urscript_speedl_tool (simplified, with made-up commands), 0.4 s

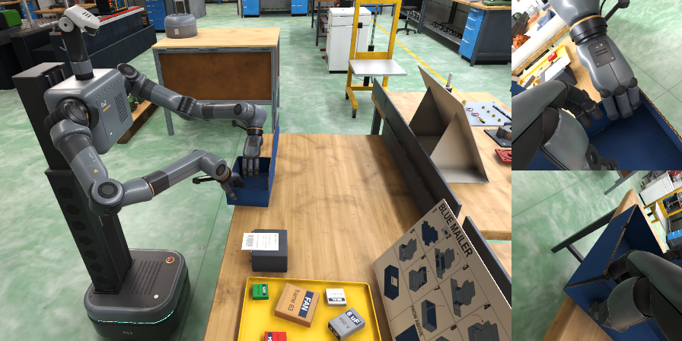R -109 801 1077, 29 95 -13, 15 9 98, 4, tips 16 48 121, 25 68 124, 6 68 124, -14 67 120. L -51 723 1160, -3 100 3, 11 -3 99, 55, tips 17 -11 124, 27 -82 125, 6 -83 125, -16 -83 121. Base. Camera 843, -2 53 85, 100 4 0

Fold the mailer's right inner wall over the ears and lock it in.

right: speedl(in_tool([0.000, 0.000, 0.000, 0.00, 0.00, 0.00]), a=5)
right: rq_move(254)
right: set_thumb([-0.003, 0.000, 0.003])
right: set_index([0.000, 0.002, 0.000])
right: set_middle([0.000, 0.000, 0.000])
right: set_ring([0.000, 0.000, 0.000])
left: speedl(in_tool([-0.017, -0.067, 0.011, 0.05, 0.02, 0.01]), a=5)
left: rq_move(108)
left: set_thumb([0.000, 0.000, 0.000])
left: set_index([0.000, 0.000, 0.000])
left: set_middle([0.000, 0.000, 0.000])
left: set_ring([0.000, 0.000, 0.000])
set_base([0.000, 0.000, 0.000])
